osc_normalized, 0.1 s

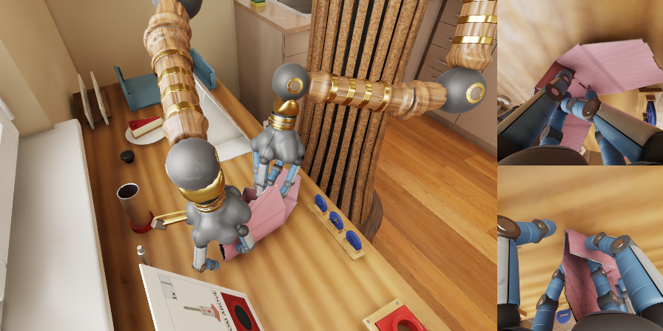R 755 -87 55, -17 4 -98, -98 13 18, 73, tips 0 -60 179, 23 0 181, -1 33 190, -26 1 181. L 580 -65 53, 34 -3 -94, -93 13 -35, 0, tips 0 -27 161, 27 -5 189, -1 -35 190, -29 -3 189. Base. Camera 1064 135 646, -64 -34 -69, -44 90 -4

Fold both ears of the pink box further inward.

[0.000, 0.000, 0.000, 0.000, 0.000, 0.000, 0.26, 0.000, 0.000, 0.000, 0.000, 0.000, 0.000, 0.000, 0.000, 0.000, 0.000, 0.000, 0.000, 0.008, 0.001, -0.003, 0.001, 0.015, 0.000, 1.00, 0.000, 0.000, 0.000, 0.000, 0.000, 0.000, 0.000, 0.000, 0.000, 0.000, 0.000, 0.000, 0.000, 0.000, 0.000]
